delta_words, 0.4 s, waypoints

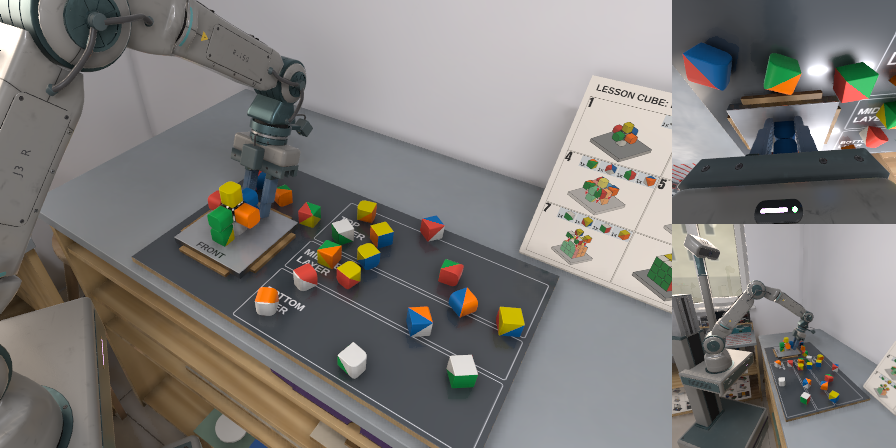R -139 529 664, -22 92 -33, 83 0 -56, 29. Camera 1351, 0 65 76, 100 -1 0

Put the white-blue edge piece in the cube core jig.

R right 3 away 3 open 10
